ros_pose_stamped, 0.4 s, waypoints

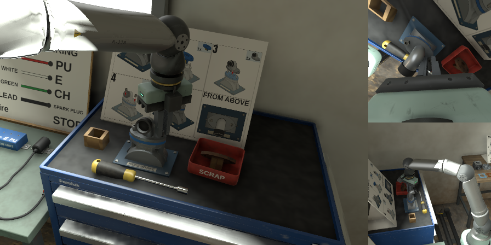R 461 -310 102, 0 0 -100, 71 -70 0, 9. Camera -94 -447 522, 81 13 -57, 23 -97 11
pose: {position: {x: 0.4612, y: -0.3098, z: 0.1016}, orientation: {x: 0.923, y: 0.385, z: -0.001, w: 0.000}}
gripper: {position: 0.0090}

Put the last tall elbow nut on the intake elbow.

pose: {position: {x: 0.4612, y: -0.3079, z: 0.1017}, orientation: {x: 1.000, y: -0.027, z: -0.001, w: 0.000}}
gripper: {position: 0.0000}
